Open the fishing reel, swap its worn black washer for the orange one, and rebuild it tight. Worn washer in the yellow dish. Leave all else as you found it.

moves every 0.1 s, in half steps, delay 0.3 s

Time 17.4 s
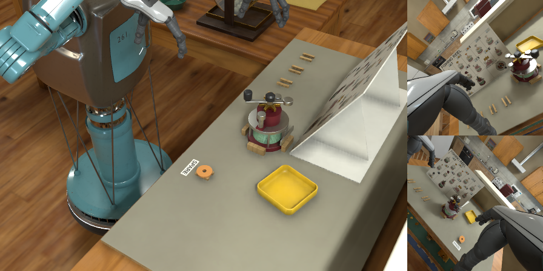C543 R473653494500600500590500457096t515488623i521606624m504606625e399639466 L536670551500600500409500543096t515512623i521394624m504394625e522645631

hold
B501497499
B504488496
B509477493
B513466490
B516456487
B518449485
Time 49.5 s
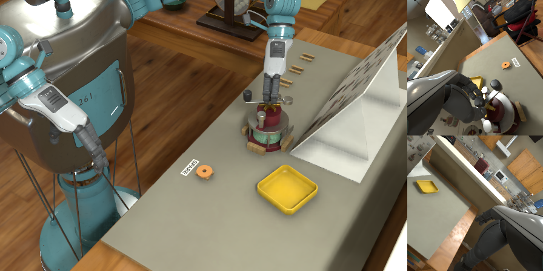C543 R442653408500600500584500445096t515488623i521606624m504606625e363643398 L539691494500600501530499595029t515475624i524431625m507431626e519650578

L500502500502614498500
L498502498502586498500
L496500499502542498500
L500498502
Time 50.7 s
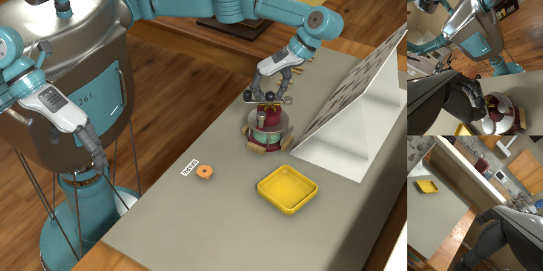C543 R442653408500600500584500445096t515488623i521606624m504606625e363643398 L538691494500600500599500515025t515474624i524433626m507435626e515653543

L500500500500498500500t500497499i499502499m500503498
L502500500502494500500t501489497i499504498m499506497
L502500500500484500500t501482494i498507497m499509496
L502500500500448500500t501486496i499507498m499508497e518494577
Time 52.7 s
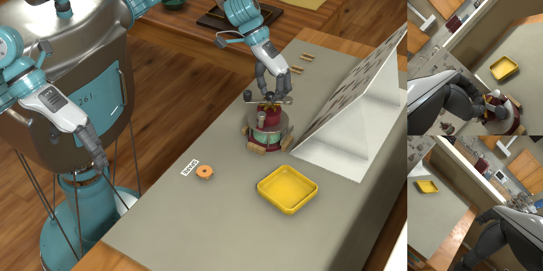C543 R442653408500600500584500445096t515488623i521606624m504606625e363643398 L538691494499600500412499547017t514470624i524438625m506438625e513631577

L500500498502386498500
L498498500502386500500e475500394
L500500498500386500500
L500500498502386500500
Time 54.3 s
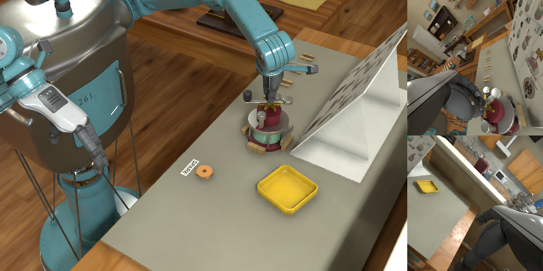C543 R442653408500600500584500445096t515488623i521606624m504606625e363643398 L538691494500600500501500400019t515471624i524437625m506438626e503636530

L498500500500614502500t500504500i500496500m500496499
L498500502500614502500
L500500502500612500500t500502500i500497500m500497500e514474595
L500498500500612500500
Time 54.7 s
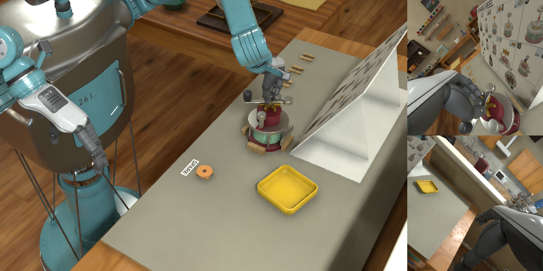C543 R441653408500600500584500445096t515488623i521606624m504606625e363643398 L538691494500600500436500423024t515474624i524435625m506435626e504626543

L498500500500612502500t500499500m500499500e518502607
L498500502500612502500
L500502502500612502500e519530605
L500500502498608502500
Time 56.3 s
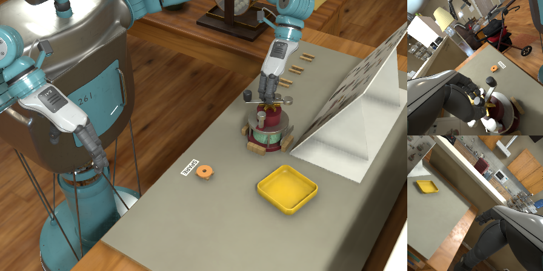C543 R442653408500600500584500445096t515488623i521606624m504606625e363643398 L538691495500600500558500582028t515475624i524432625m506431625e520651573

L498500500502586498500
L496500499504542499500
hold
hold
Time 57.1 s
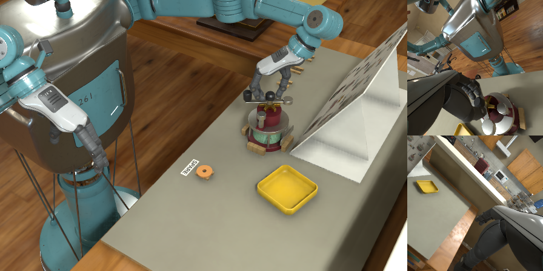C543 R442653408500600500584500445096t515488623i521606624m504606625e363643398 L538691494500600500599500515028t515475624i524432625m506431625e515653543

L500500500500498500500t500495500i500506500m500505500
Lt500500499i500506500m500505500
L500500500500494500500t500497499i499502499m500501499
L502500500500484500500t501489497i499505498m500504498e505494523
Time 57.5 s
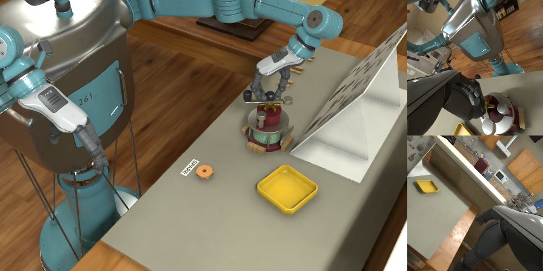C543 R442653408500600500584500445096t515488623i521606624m504606625e363643398 L538691494501600500599499515020t515472625i524437626m506436625e515653543

L502502500500448500500t502481495i498507497m500506497
L502500500500410500500t502480494i498509497m500508497
L500500502498390500500t502481494i498510497m499509497e520496642
L500500502498386500500
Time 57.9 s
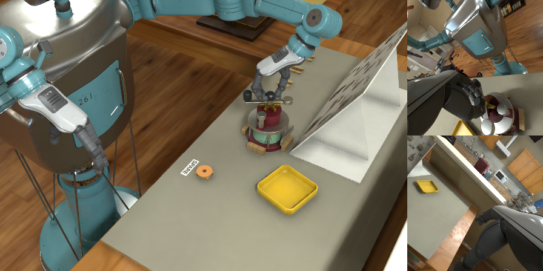C543 R442653408500600500584500445096t515488623i521606624m504606625e363643398 L538691494501600501595499532018t515470624i524438625m506437625e517652550

L500500502498386502500e493480618
L500500500498388502500
L500498500498396500500e477460572
L500498500498404500500
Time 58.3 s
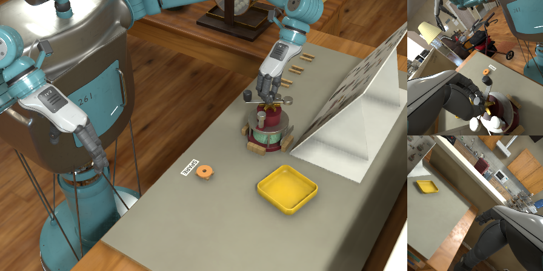C543 R442653408500600500584500445096t515488623i521606624m504606625e363643397 L538691494500600502542498591017t515469624i524438625m506437625e519650577

L500500500498408500500e476446527
L500500500498410500500
L500500500500408500500
L500500500500404500500e496474467
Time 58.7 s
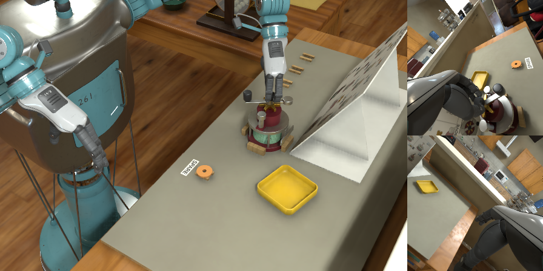C543 R442653408500600500584500445096t515488623i521606624m504606625e363643398 L538691494500600501472499596017t515469624i524438625m506437625e514641587

L500500500500398500500
L500500500500394500500
L500500500500390500500
L500500500500386500500
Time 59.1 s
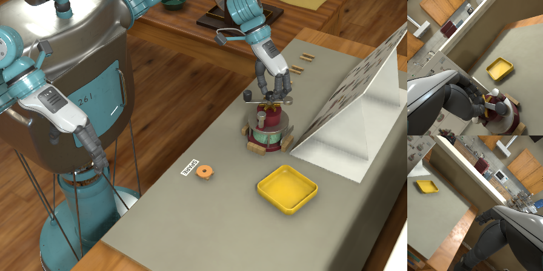C543 R442653408500600500584500445096t515488623i521606624m504606625e363643397 L538691494499600500417499556017t515469624i524438626m506437625e513633581

L500500500500386500500e484482393
L500500500502386500500
L500500500502386500500e475500394
L500500500500388498500
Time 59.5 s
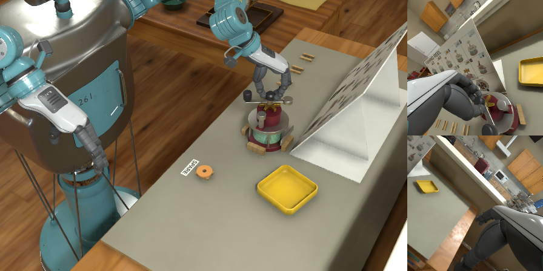C543 R442653408500600500584500445096t515488623i521606624m504606625e363643398 L538691494499600499403499477017t515469624i524438626m506437625e511628561

L500500502500388498500e483528415
L500500502500388500500
L500500502502392500500e479538427
L500500502502426500500e479522445
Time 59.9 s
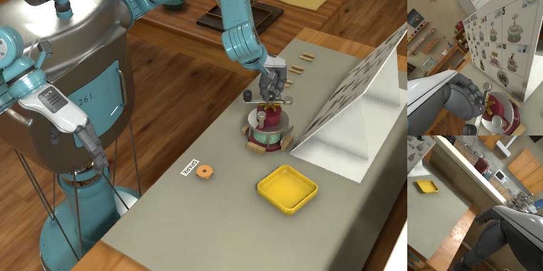C543 R442653408500600500584500445096t515488623i521606624m504606625e363643398 L538691494500600499451499413017t515469624i524438626m506438625e507631541

L500500500500470498500
L500500500498494500500i498511496
hold
Lt501484495i498509497m500506497
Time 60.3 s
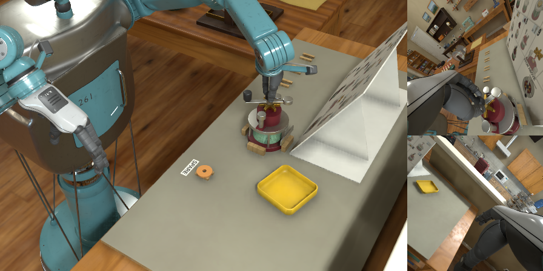C543 R442654408500600500584500445096t515488623i521606624m504606625e364643397 L538691494500600500503500400017t516469624i524438626m506438625e503636530

L500500500500502500500t500493498i499504499m500503499
L502500500500508500500t500501500i500499500m500499500
L502500500500540500500t500501500i500499500m500499500
L500500500500578500500t500501500i500498500m500498500
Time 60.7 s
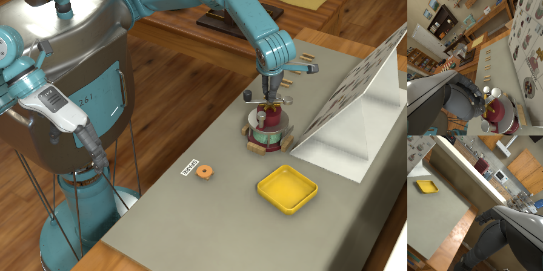C543 R442653408500600500584500445096t515488623i521606624m504606625e364643397 L538691494500600499503499400017t516470624i524438625m506438625e504636530

L500500500500602500500t500502500i500498500m500498500e502444561
L500498500500608500500t500504500i500496500m500496500
L500498500500608500500
L498500500498608500500t500502500i500496500e512470590
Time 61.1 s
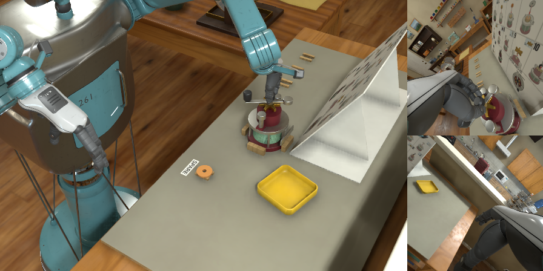C543 R442653408500600500584500445096t515488623i521606624m504606625e363643397 L538691494499600500456500410022t516472624i524435626m505435625e504629538

L500500502498608500500i500498500
L498500502500604500500m501499500
L498500502500572500500i499500500
L500500500500530500500
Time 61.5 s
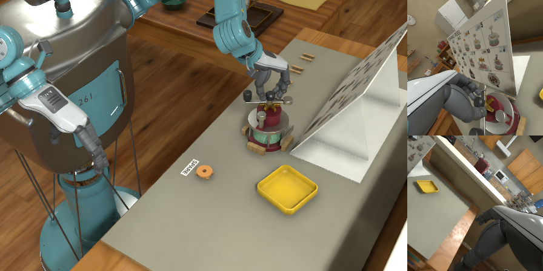C543 R442653408500600500584500445096t515488623i521606624m504606625e363643398 L538691494500600500405500469028t515475624i525431626m505432625e506622557

hold
hold
hold
hold
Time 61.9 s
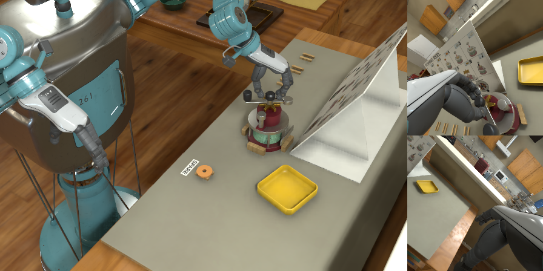C543 R442653408500600500584500445096t515488623i521606624m504606625e363643398 L538690494500600500400500501029t515475624i524431626m506432625e508623565

hold
Lt500496500i500505500m500504500
Lt500495500i500506500m500505500
L500500500500498500500i500506500
Lt500496500i500506500m500505500
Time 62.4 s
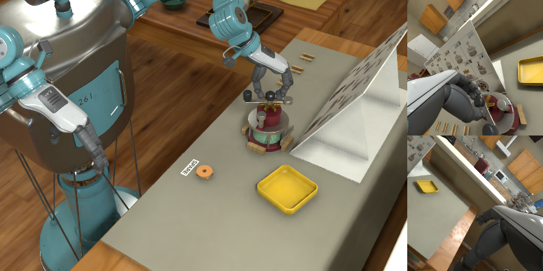C543 R442653408500600500584500445096t515488623i521606624m504606625e363643398 L538691494500600500400500501028t515475624i524432626m506432625e508623565

L500500500500494500500t499500500i500502500m500501500
L500500500500484500500t500493498i499504498m500503498e494492485
L500502500500450500500t501485495i499507497m499506497
L500500500500416500500t502481493i499509496m499509496
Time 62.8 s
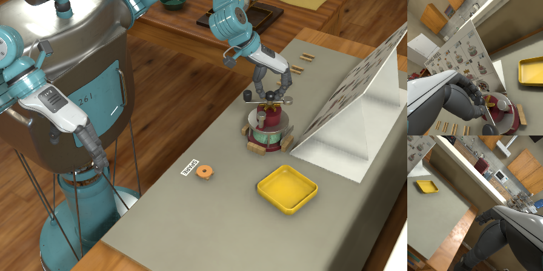C543 R442653408500600500584500445096t515488623i521606624m504606625e363643398 L538690494500600500400500498020t515472625i524437626m507436626e508623565

L500500500500398500500t503482494e482506409
L500500500500394500500t506482495i498509498m500509497
L500498502500392500500t508483495m500510496
L498498502500394500500t510483495m500511496e490538424
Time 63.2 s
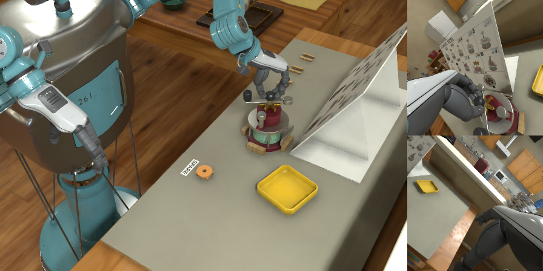C543 R442653408500600500584500445096t515488623i521606624m504606625e363643397 L538691494500600499414499449016t511469623i525439624m506436625e506623551

L500500500502394500500
L498500500502400500500t513483495i497508497
L498496500500436500500
L500490498t515483495i497510496e492506485
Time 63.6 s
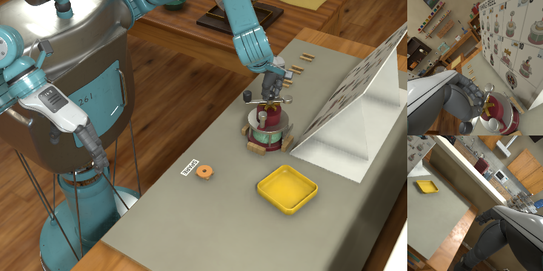C543 R442653408500600500584500445096t515488623i521606624m504606625e363643398 L539691494500600500475500403016t509468623i525439626m507436625e504631535

hold
hold
hold
Li497513496m499505498
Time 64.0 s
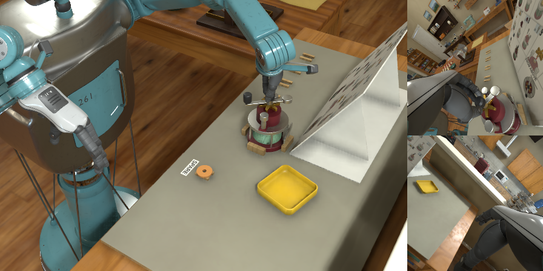C543 R442653408500600500584500445096t515488623i521606624m504606625e363643398 L538690494500600500503500400015t510468623i524438626m507439625e503635530

L504500501
Lt502483494i498512496m500501499
L504494501t502485495m501500500
L504488501t501487496i499511496
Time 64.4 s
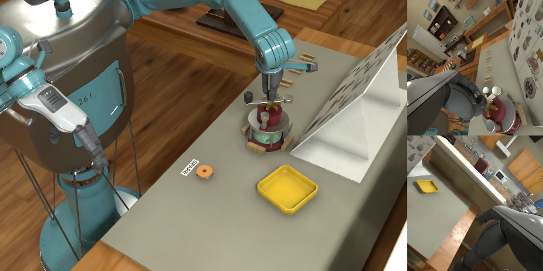C543 R441653408500600500584500445096t515488623i521606624m504606625e363643398 L538689494500600500503500400015t519469624i523435626m505442623e503635530

L502484500t501489497e489486494
L501480504500504500500i498511497e484476500
L501480526500528500500t500490497i498511497m499500500e499454538
L502486551500554500500i498512497e517442589
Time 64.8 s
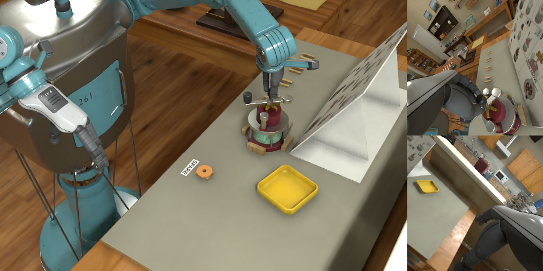C543 R442653408500600500584500445096t515488623i521606624m504606625e363643398 L538687494500600500503500400016t519468624i524435626m506441624e502634529

L503492571500574500500t500490497m500499500e523442622
L504500579500584500500e517450633
L502516577500588500500m501500500
L501532573500588502500t501491497e522502642
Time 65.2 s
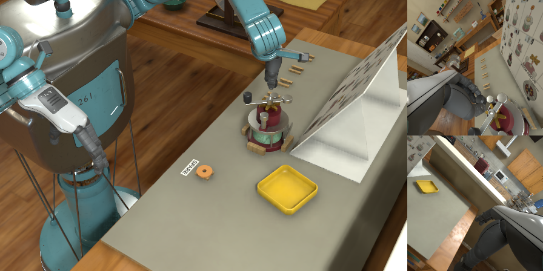C543 R442653408500600500584500445096t515488623i521606624m504606625e363643398 L539684504500600500469500405016t518469624i524435626m505440624e504623545

L498554560502588502500e537548636
L500568544500588500500e540582626
L500576528500588500500e530590613
L500580518500588500500e515588603
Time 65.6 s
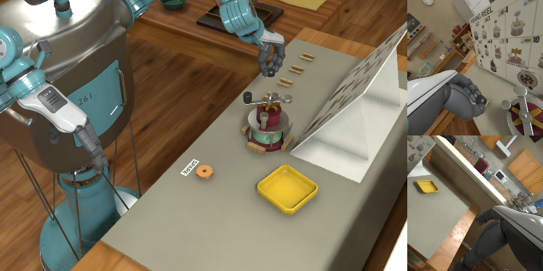C543 R441653408500600500584500445096t515488623i521606624m504606625e363643398 L539691518500600500418500443017t517469624i524435626m506440624e508623574

L499582510500588500500e506596594
L501582506500588500500
L501582504500586500500e486578575
L500580502500578500500t500490498m500499501e482566558
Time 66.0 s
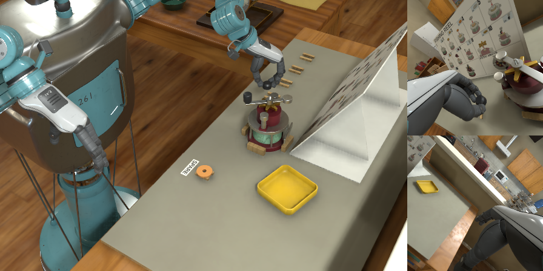C543 R442653408500600500584500445096t515488623i521606624m504606625e363643398 L539707523500600500400500504017t517469624i524436626m506440624e512643596

L502564500498550500500
L502540502
L500522502
hold
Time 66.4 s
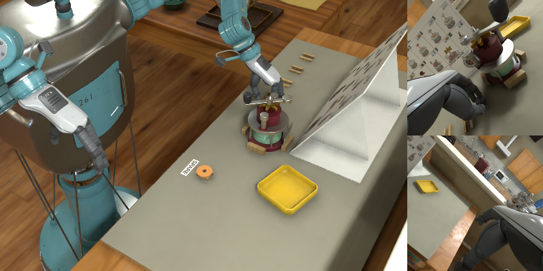C543 R442653408500600500584500445096t515488623i521606624m504606625e363643397 L539723523500600500416500554017t515469624i524436626m506439625e510656607

L502502498
hold
L500502500t502492498i499507498m500501500
Lt501497500i500502500
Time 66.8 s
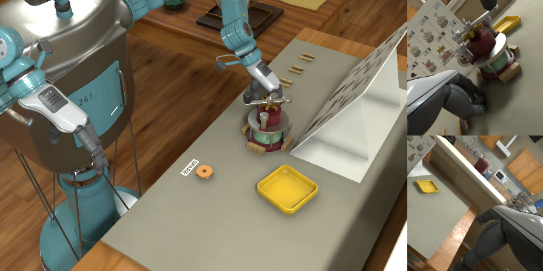C543 R442653408500600500584500445096t515488623i521606624m504606625e363643397 L539725523500600500416500555018t515471624i524435626m506439625e510657607

Lt500501500i500499500m500499500
Lt500501500i500499500m500498500
Lt500502500i500498500m500497500
L500494500t500502500i500498500m500497500
L500488500t500506500i499494500m500493500
L500480500i500495499
L500472500t501503500i500497499
L500454500m500498500
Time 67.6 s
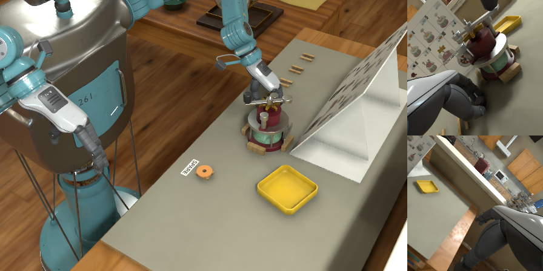C543 R442653408500600500584500445096t515488623i521606624m504606625e363643397 L539724523500600500417500555025t514473624i524432626m506435625e510657608

L500434498500502500500
L501414496500516500500
L501400494502532500500e487472510
L500394488502548502500e490466503
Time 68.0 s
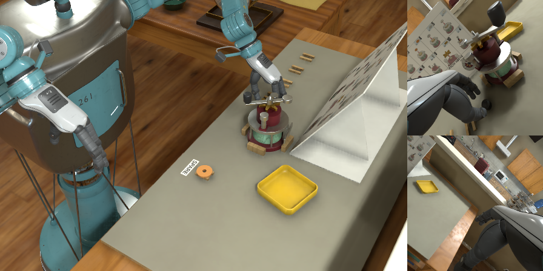C543 R442653408500600500584500445096t515488623i521606624m504606625e363643397 L539715523500600500417500555032t515477624i524429625m506430625e508655609

L499396476500560502500e497466492
L498410453500568500500
L499430431500570500500
L498462409500570500500
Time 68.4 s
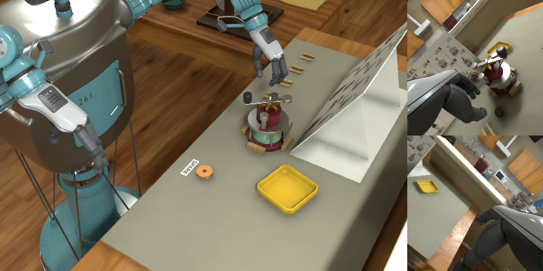C543 R442653408500600500584500445096t515488623i521606624m504606625e363643398 L539693520499600500439499579032t515477624i524429625m506430625e506648610

L497488399500568500500
L495502413500556500500
L496504435498542500500
L498504467498524500500
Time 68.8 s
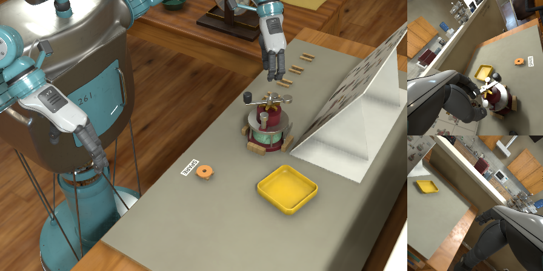C543 R442653408500600500584500445096t515488623i521606624m504606625e363643398 L539683503500600501485499599032t515477624i524429625m506430625e513643593

L499502490e502498488
Le498492498
hold
hold
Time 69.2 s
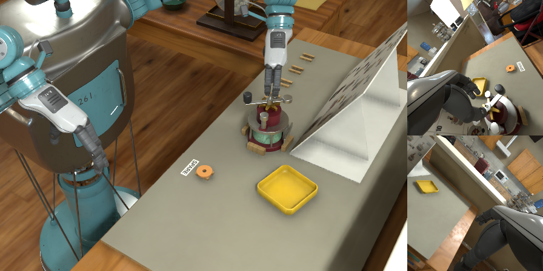C543 R442653408500600500584500445096t515488623i521606624m504606625e363643398 L538684494499600500505500600032t515477624i524429625m506430625e516644584

hold
hold
hold
hold
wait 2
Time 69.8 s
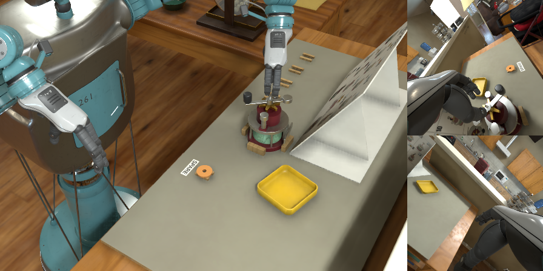C543 R442653408500600500584500445096t515488623i521606624m504606625e363643397 L538684494500600500505500600032t515477624i524429625m506430625e516643584

L500516502500488500500t500495500i500504500m500505500
L500532502498476500500
L500544502498480498500t500495500i500504500
L500546502t500495500i500504500m500505500
L500536500t500496500i500504500
L500522500t500496500i500504500m500505500
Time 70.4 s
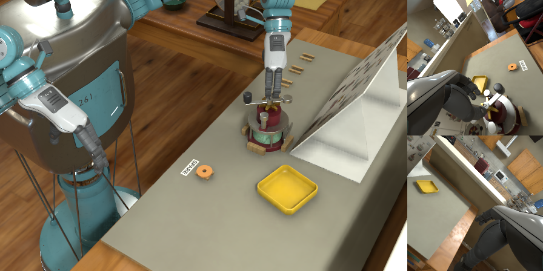C543 R442653408500600500584500445096t515488623i521606624m504606625e363643397 L538688494500600500494500600024t515473624i524433625m506434625e516644586

L500508500t500496500i500504500m500505500
Lt500498500i500504500m500505500
Lt500501500i500505500m501500500
Li500505500m500499500
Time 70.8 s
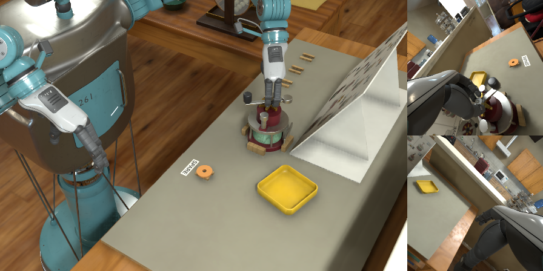C543 R442653408500600500584500445096t515488623i521606624m504606625e363643397 L538695494501600500493500600015t515468625i524437625m506439625e516647587

Lt500497499i500500499m500502499
Lt500492498i500501499m500504499
Lm500504499
Lt500494499
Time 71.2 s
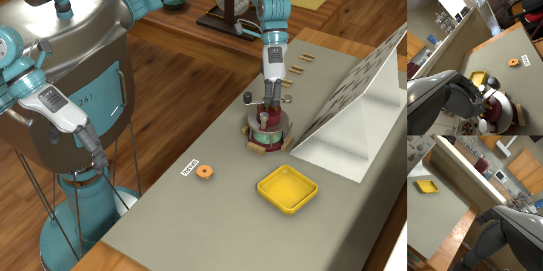C543 R442653408500600500584500445096t515488623i521606624m504606625e363643397 L538695494501600500493500600014t515469625i524441626m507440626e516647587

L500498500
L500490500
L500480500
L500468500
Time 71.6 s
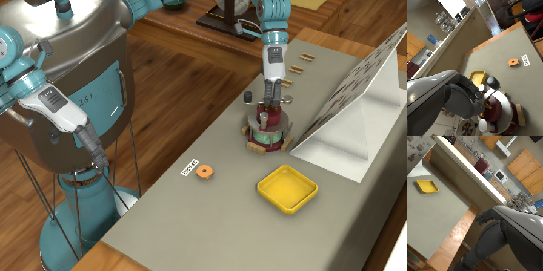C543 R442653408500600500584500445096t515488623i521606624m504606625e363643397 L538695494501600500493500600012t516467625i524440625m507441626e516647587

L501460504t500494498i499502499
L511462524500494500500i499503499m499504498e492486517
L522474551502486502500t500493498m499505498e487492539
L532486579500480500500e482502558
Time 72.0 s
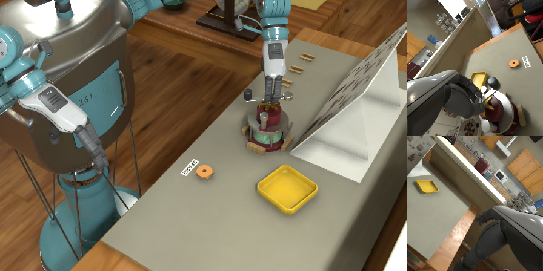C543 R442653408500600500584500445096t515488623i521606624m504606625e363643397 L538690495501600500493500600012t516467625i524440625m507440626e516645587

L540496596500476500500e476516574
L545498605500474500500m500504498e472522577
L545500607502474500500e471522569
L543498604500474500500e470518561
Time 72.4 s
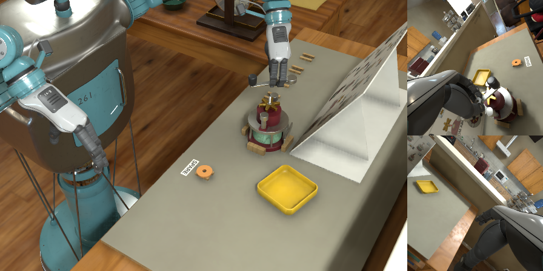C543 R441653408500600500584500445096t515488623i521606624m504606625e363643398 L543685507501600500482500598011t516467624i524440625m506441626e512645598

L545500605500474500500
L545502605502474500500
L545502605502474500500
L543504604500474500500
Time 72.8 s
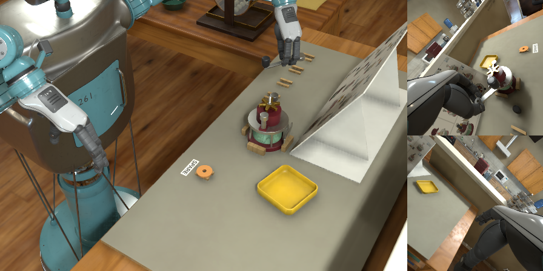C543 R441653408500600500584500445096t515488623i521606624m504606625e363643398 L553685529500600500463501593011t516467624i524440625m506441625e505650612

L543512604500474500500
L543522600502474500500
L542534598502472500500
L539550590502472500500
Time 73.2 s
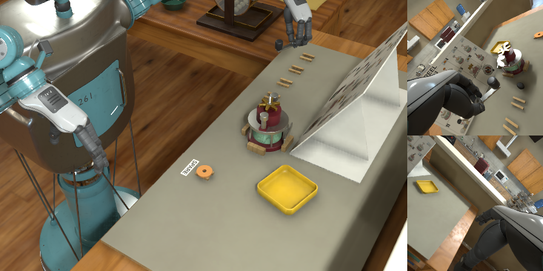C543 R442653408500600500584500445096t515488623i521606624m504606625e363643398 L562686552500600499446501584011t516467624i524440625m506441625e499657621

L534568579500474500500
L525588558500474498500
L515600538502474498500
L508602519500476500500
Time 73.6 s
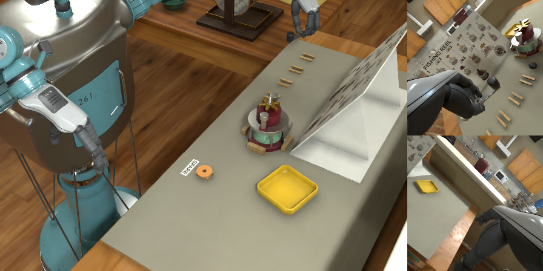C543 R442653408500600500584500445096t515488623i521606624m504606625e363643398 L570695572499600500431500572011t516467624i524440625m506441625e494662626

L503594506500478500500
L500570500
L498544498
L498522498
